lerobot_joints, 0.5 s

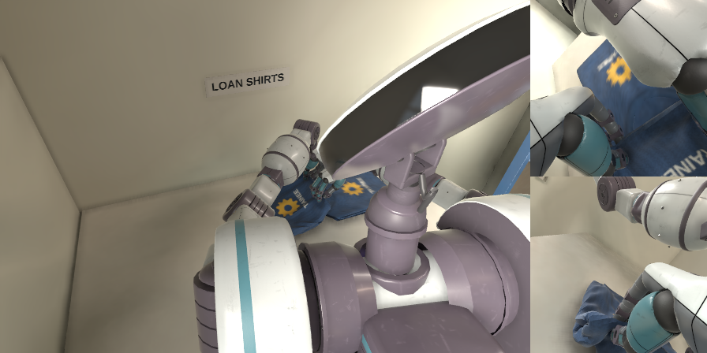R joints 65 37 -56 72 115 -77 -84, 704 -129 111, -6 32 -94, -21 92 33, 1, tips 19 50 152, 26 70 154, 5 72 153. L joints 71 -1 -46 54 41 -78 -42, 843 -105 110, 11 35 -93, -26 91 31, 2, tips 22 -49 152, 30 -71 154, 5 -70 153. Torso joints 537. Base. Camera -210 207 959, 78 -9 -62, -12 -99 -1
{"right_j1.pos": 65.2, "right_j2.pos": 36.6, "right_j3.pos": -55.8, "right_j4.pos": 71.9, "right_j5.pos": 114.7, "right_j6.pos": -77.3, "right_j7.pos": -84.3, "right_grip.pos": 1, "right_thumb_x.pos": 19.3, "right_thumb_y.pos": 49.8, "right_thumb_z.pos": 151.8, "right_index_x.pos": 26.2, "right_index_y.pos": 70.4, "right_index_z.pos": 154.1, "right_middle_x.pos": 5.4, "right_middle_y.pos": 71.6, "right_middle_z.pos": 153.1, "left_j1.pos": 71.0, "left_j2.pos": -1.3, "left_j3.pos": -45.8, "left_j4.pos": 54.3, "left_j5.pos": 41.0, "left_j6.pos": -78.2, "left_j7.pos": -42.5, "left_grip.pos": 1, "left_thumb_x.pos": 22.2, "left_thumb_y.pos": -48.6, "left_thumb_z.pos": 152.0, "left_index_x.pos": 29.9, "left_index_y.pos": -71.2, "left_index_z.pos": 153.6, "left_middle_x.pos": 5.1, "left_middle_y.pos": -69.9, "left_middle_z.pos": 153.2, "t1.pos": 537.4, "forward.pos": 0.0, "left.pos": 0.0, "turn_left.pos": 0.0}

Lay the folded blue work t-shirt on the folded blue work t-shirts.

{"right_j1.pos": 65.2, "right_j2.pos": 36.6, "right_j3.pos": -55.8, "right_j4.pos": 71.7, "right_j5.pos": 114.8, "right_j6.pos": -77.3, "right_j7.pos": -84.5, "right_grip.pos": 0, "right_thumb_x.pos": 26.1, "right_thumb_y.pos": 83.5, "right_thumb_z.pos": 135.8, "right_index_x.pos": 29.0, "right_index_y.pos": 46.4, "right_index_z.pos": 143.6, "right_middle_x.pos": 6.1, "right_middle_y.pos": 61.9, "right_middle_z.pos": 148.8, "left_j1.pos": 71.1, "left_j2.pos": -1.5, "left_j3.pos": -45.9, "left_j4.pos": 53.8, "left_j5.pos": 40.9, "left_j6.pos": -78.2, "left_j7.pos": -42.5, "left_grip.pos": 0, "left_thumb_x.pos": 26.0, "left_thumb_y.pos": -82.1, "left_thumb_z.pos": 135.7, "left_index_x.pos": 29.0, "left_index_y.pos": -49.4, "left_index_z.pos": 144.1, "left_middle_x.pos": 6.4, "left_middle_y.pos": -59.8, "left_middle_z.pos": 148.4, "t1.pos": 537.4, "forward.pos": 15.8, "left.pos": -59.1, "turn_left.pos": 0.1}
